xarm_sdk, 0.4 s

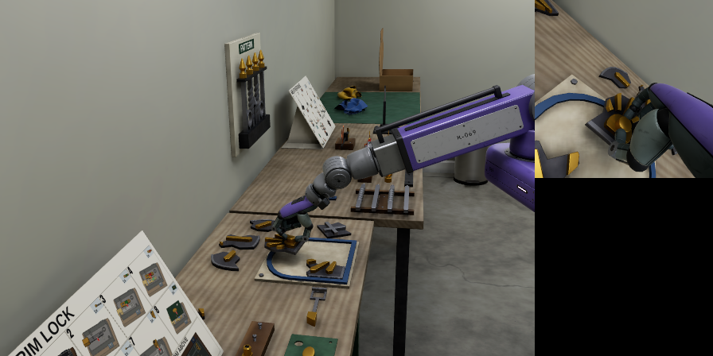R 654 -121 59, 3 -3 -100, 92 -38 4, 2, tips 19 32 105, 18 65 105, 7 33 70, -8 29 64, -17 31 56. Base. Camera 843 1293 716, -9 -94 -32, -99 10 -4
arm.set_servo_cartesian([654.1, -120.7, 59.4, 177.7, 1.2, 67.7])
arm.set_gripper_position(19)
arm.move_thumb(19.3, 31.7, 104.7)
arm.move_index(18.4, 65.0, 105.3)
arm.move_middle(6.9, 32.6, 69.7)
arm.move_ring(-7.7, 29.0, 64.4)
arm.move_little(-16.6, 30.5, 56.1)
base.move(0.0, 0.0, 0.0)

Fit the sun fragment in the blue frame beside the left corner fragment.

arm.set_servo_cartesian([651.9, -120.0, 63.2, 177.3, 1.2, 67.6])
arm.set_gripper_position(0)
arm.move_thumb(20.3, 47.6, 95.7)
arm.move_index(20.9, 50.7, 96.9)
arm.move_middle(6.9, 32.1, 70.1)
arm.move_ring(-8.0, 28.9, 63.2)
arm.move_little(-15.8, 30.7, 57.8)
base.move(-90.0, 13.1, 0.0)
